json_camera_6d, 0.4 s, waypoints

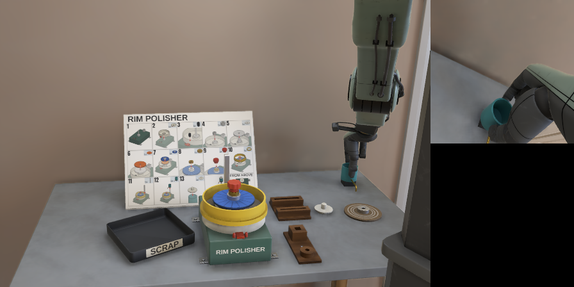R 438 80 1528, -1 94 34, 11 -33 94, 26, tips 19 25 148, 19 87 150, 8 53 82, -14 49 73. Base. Camera 643, 1 -94 -34
{"arm": {"position": [0.438, 0.080, 1.528], "rotation": [-0.993, -0.045, 0.105, 0.114, -0.333, 0.936], "gripper": 0.026, "thumb": [0.019, 0.025, 0.148], "index": [0.019, 0.087, 0.150], "middle": [0.008, 0.053, 0.082], "ring": [-0.014, 0.049, 0.073]}, "base": [0.000, 0.000, 0.000]}

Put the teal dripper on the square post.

{"arm": {"position": [0.435, 0.073, 1.524], "rotation": [-0.993, -0.040, 0.107, 0.114, -0.328, 0.938], "gripper": 0.012, "thumb": [0.021, 0.048, 0.143], "index": [0.023, 0.064, 0.144], "middle": [0.008, 0.053, 0.078], "ring": [-0.014, 0.051, 0.069]}, "base": [0.000, 0.000, 0.000]}
